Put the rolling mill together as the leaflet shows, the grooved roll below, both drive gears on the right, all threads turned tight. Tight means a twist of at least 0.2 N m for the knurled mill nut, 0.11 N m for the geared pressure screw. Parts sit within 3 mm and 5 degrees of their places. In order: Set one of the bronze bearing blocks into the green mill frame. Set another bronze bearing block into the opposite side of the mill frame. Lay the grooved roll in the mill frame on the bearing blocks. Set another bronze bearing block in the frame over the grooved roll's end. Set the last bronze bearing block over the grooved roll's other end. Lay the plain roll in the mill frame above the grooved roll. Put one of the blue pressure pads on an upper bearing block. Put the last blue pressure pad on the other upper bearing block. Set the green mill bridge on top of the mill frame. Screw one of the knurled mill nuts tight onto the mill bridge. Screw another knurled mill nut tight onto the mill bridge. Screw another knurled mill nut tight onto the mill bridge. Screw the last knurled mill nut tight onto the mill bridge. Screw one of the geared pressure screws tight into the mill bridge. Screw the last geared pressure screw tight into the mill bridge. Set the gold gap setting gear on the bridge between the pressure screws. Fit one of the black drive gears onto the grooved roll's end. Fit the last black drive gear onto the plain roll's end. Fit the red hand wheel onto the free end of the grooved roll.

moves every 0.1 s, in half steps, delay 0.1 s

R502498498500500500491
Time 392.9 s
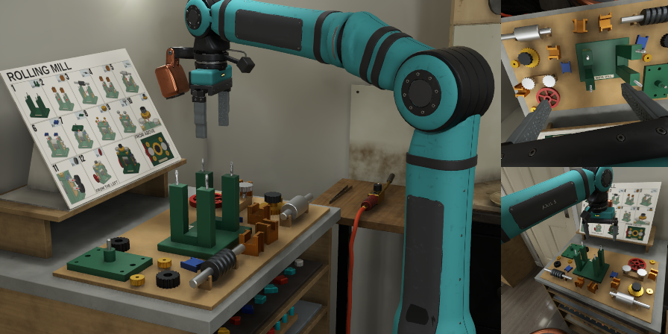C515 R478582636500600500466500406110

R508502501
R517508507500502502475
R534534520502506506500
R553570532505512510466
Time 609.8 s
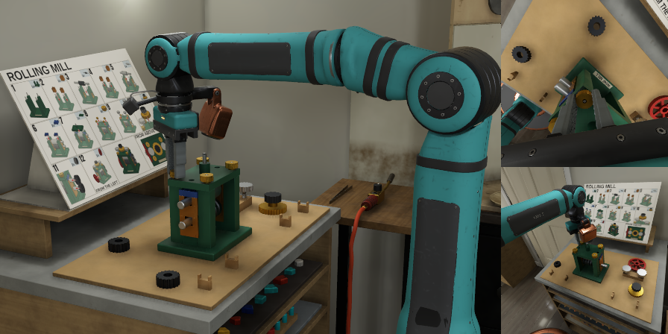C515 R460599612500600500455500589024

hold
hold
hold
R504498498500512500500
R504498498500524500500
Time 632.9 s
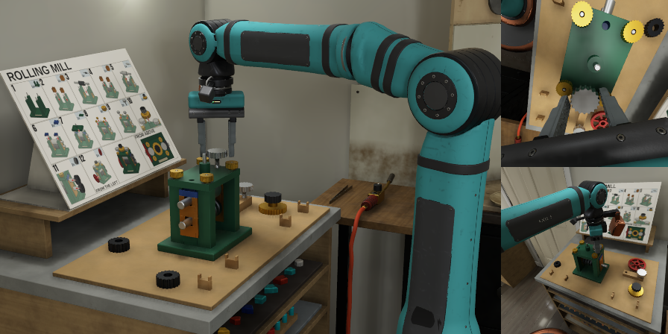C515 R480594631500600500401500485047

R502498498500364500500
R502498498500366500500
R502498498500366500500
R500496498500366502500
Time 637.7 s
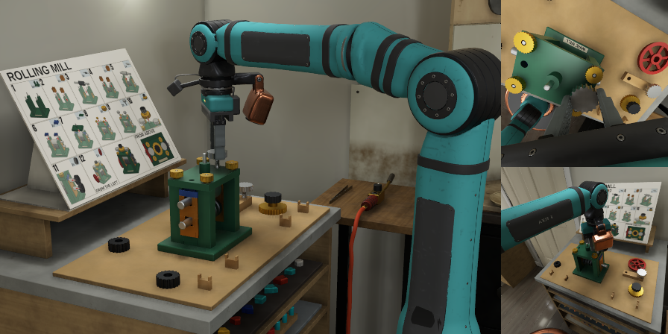C515 R480595631500600500490500599038

R500496496500624500500
R500496496500584500500
R500496498500542500500
hold
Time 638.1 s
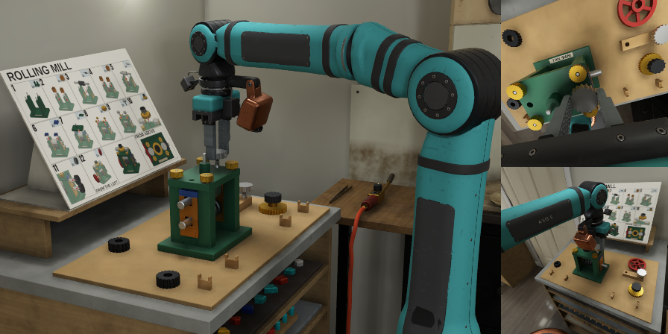C515 R480595631500600500552500585038

hold
hold
R500496498500500500510
R500496498500500500509
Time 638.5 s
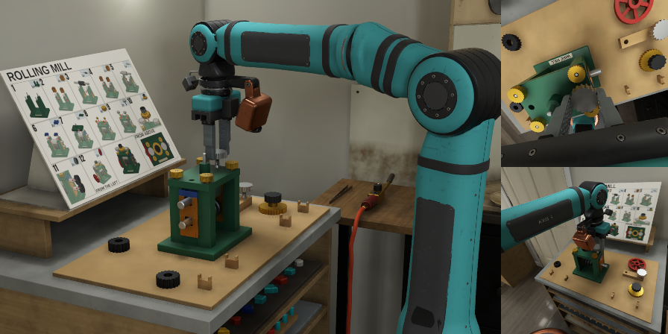C515 R480595631500600500555500584039

hold
R502498498
R502498498500488500500
R502498498500450500500
R502498498500408500500
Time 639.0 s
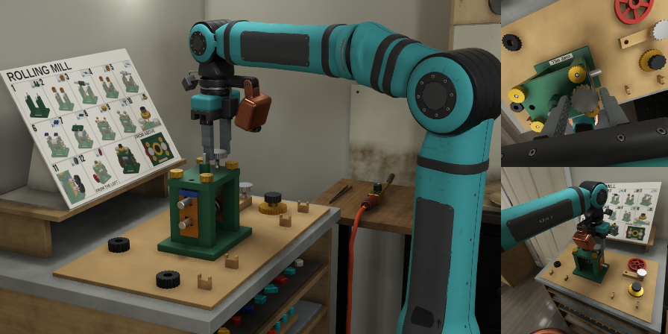C515 R480595631500600500554500584047

R502498498500378502500
R502498498500368502500
R502498498502364502500
R502498498502364500500
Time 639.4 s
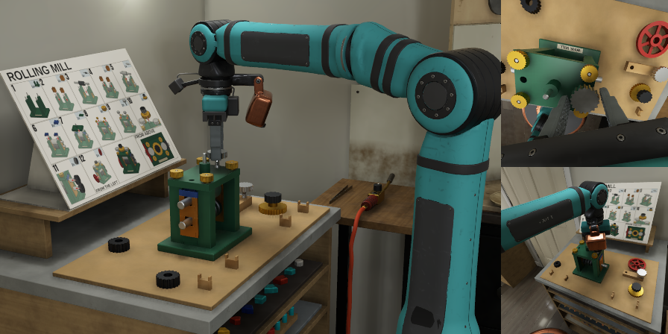C515 R480595631500600499494501600047

R502498498502366500500
R502498498500366500500
R502498498500366500500
R502498498500366500500
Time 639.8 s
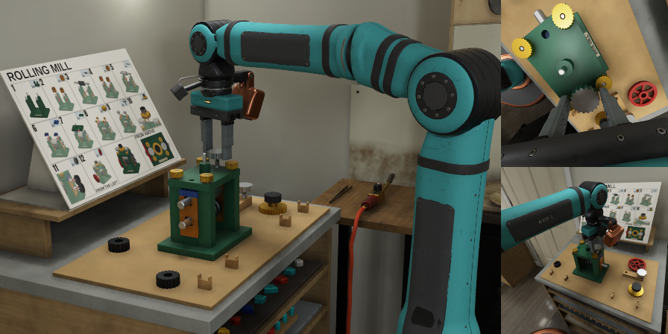C515 R480595631500600500424500564047

R502498498502376500500
R502498498500414502500
R502498498500458502460
R502498498500488500460
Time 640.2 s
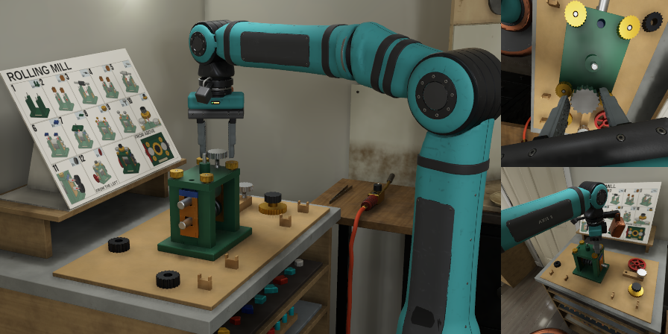C515 R480595631500600500400500497047

R500498498500500500460
R502498498500500500490
R502498498500510500490
R502498498500544500490
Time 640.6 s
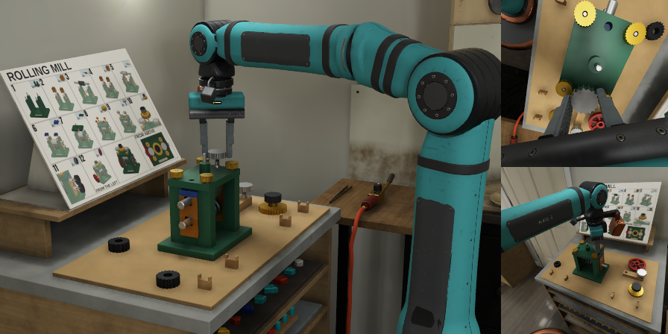C515 R480595631500600500400500491038

R502498498500580500500
R502498498500606500500
R502498498500614500500
R502498498500616500500
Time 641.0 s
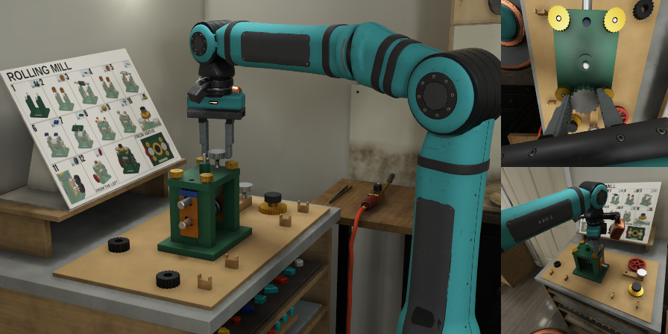C515 R480595631500600500404500529038

R504498498500612500500
R504498498500592500500
R504498498500570500500
R504498498500554500500
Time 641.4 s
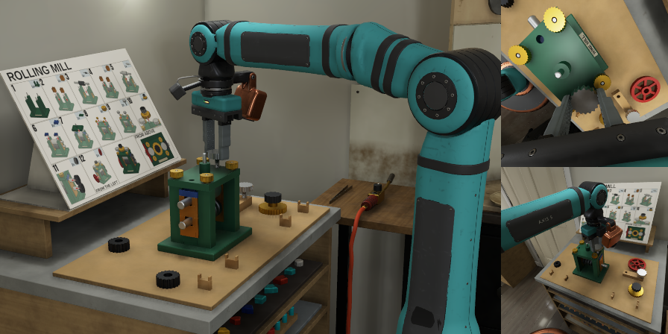C515 R480595631500600500442500582038

R504498498500548500500
R504498498500548500500
R504498498500544500500
R504498498500530500500
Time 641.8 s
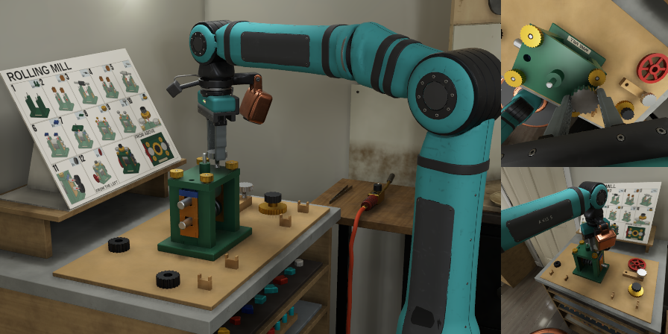C515 R480595631500600500470500595038

hold
hold
hold
R502498498500500500500
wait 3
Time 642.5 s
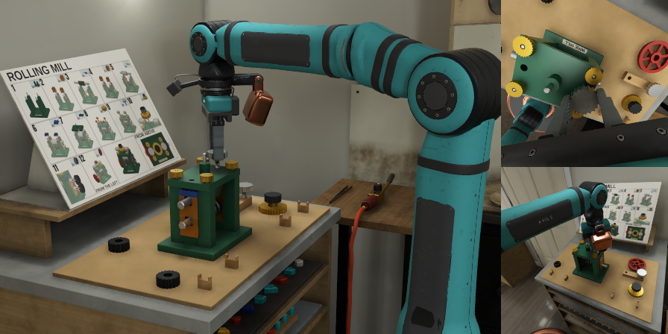C515 R480595631499600500483500598038

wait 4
R502498498500500500511
hold
hold
R502486498
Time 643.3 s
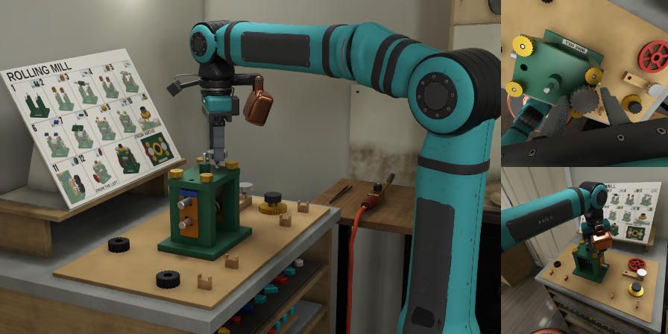C515 R480595631500600500483500598049

R502468498
R504442500500490500500
R504422506500476500500
R510428527500452500500
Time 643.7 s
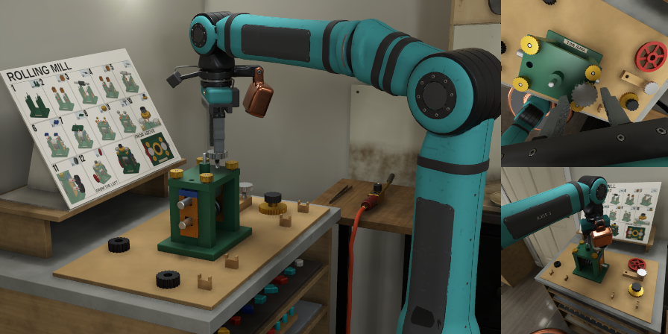C515 R480589631500600500480500598049

R516450555500430500503
R522488577500408500500
R524520586500394500500
R524540584502386500500
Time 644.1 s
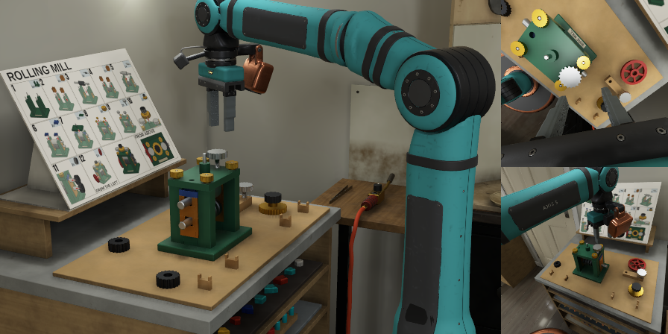C515 R482582641500600499441500580052

R524552578502380500500
R523556572502378500500
R521560569502376500500
R521562569502376500500
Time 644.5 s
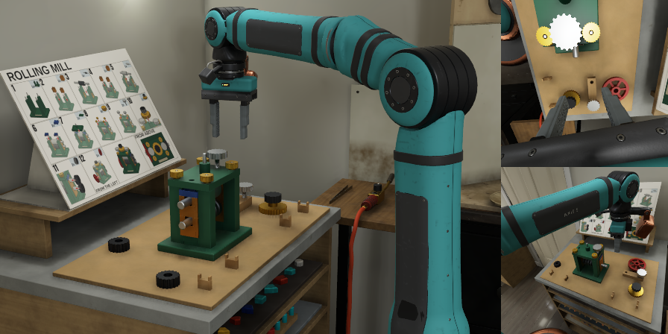C515 R486591655500600499402500521052

R521564569502376500500
R521572571502378500500
R521578573500378500500
R521584573500392500500
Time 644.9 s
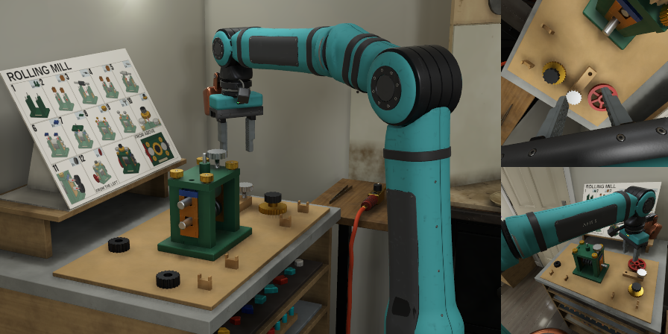C515 R490603667500600500414500450052

R521586569500414500500
R516578555502446502500
R513562535
R505538516
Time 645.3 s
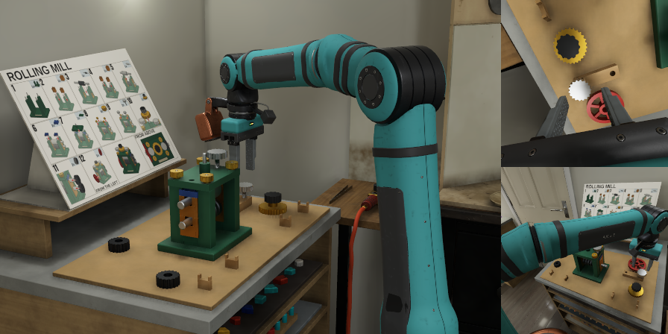C515 R493618679500600500447500415052

R502518504500498500500
hold
hold
hold
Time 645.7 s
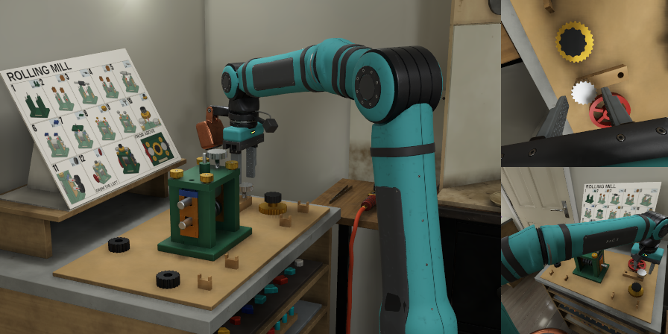C515 R493622680500600500449500414052

R502512498
R504526496
R504532496
R502526496
R502514498
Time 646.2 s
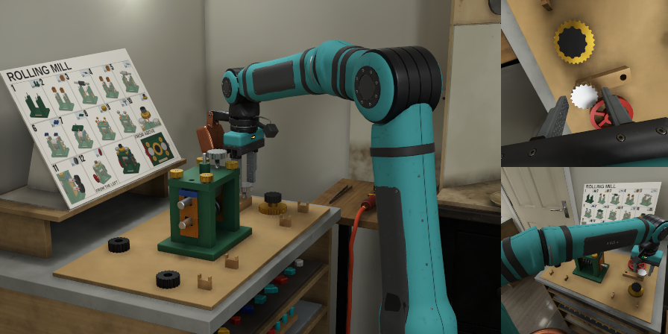C515 R494626680500600500449500414052

R500506498502500500460
R502500498502500500460
R502498498500500500461
hold
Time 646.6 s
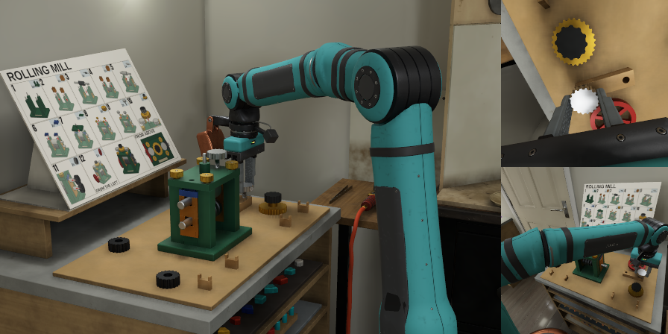C515 R494628680500600500449500414038

R502494498
R502480498
R502458498
R500432498
